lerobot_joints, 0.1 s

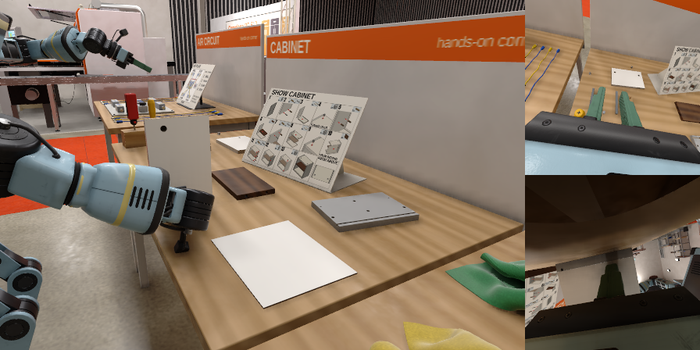R joints 63 55 -60 61 146 -78 67, 483 -334 794, 3 94 -35, -100 3 0, 0. L joints 101 78 -69 116 52 -49 45, 595 393 1086, 87 -7 -50, -9 -100 -1, 26. Torso joints 426. Base. Camera 311 -1097 1139, 46 83 -33, 88 -48 1
{"right_j1.pos": 63.3, "right_j2.pos": 55.5, "right_j3.pos": -59.8, "right_j4.pos": 61.3, "right_j5.pos": 145.5, "right_j6.pos": -78.1, "right_j7.pos": 67.1, "right_grip.pos": 0, "left_j1.pos": 101.0, "left_j2.pos": 77.6, "left_j3.pos": -69.2, "left_j4.pos": 115.9, "left_j5.pos": 52.1, "left_j6.pos": -49.3, "left_j7.pos": 44.9, "left_grip.pos": 24, "t1.pos": 425.8, "forward.pos": 0.0, "left.pos": 0.0, "turn_left.pos": 0.0}

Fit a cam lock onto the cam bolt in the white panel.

{"right_j1.pos": 63.0, "right_j2.pos": 55.5, "right_j3.pos": -59.8, "right_j4.pos": 62.4, "right_j5.pos": 145.4, "right_j6.pos": -77.2, "right_j7.pos": 67.5, "right_grip.pos": 0, "left_j1.pos": 101.0, "left_j2.pos": 77.6, "left_j3.pos": -69.2, "left_j4.pos": 115.9, "left_j5.pos": 52.2, "left_j6.pos": -49.2, "left_j7.pos": 44.9, "left_grip.pos": 24, "t1.pos": 425.8, "forward.pos": 0.2, "left.pos": 0.1, "turn_left.pos": 0.0}
